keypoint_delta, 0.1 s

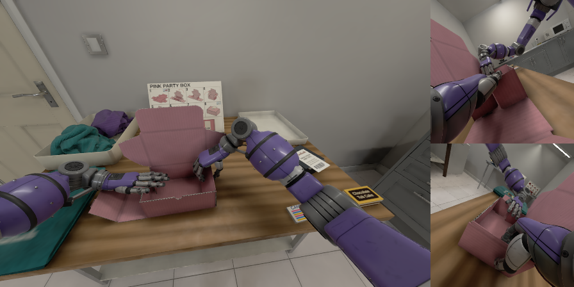R -25 413 358, -9 100 -1, -98 -9 -17, 26, tips 16 27 123, 21 68 125, 4 69 124, -12 80 121. L -244 451 294, 51 86 -7, -85 48 -22, 27, tips 51 -105 74, 26 -141 100, 5 -153 102, -18 -143 99. Base. Camera 463, 0 58 81, 100 0 0

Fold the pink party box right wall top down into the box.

R502509503481499495515501501t501513497i499489498m500496499r500497500 L502514500490503493499501496t497501503i500497497m500500500r499506507 B500500500
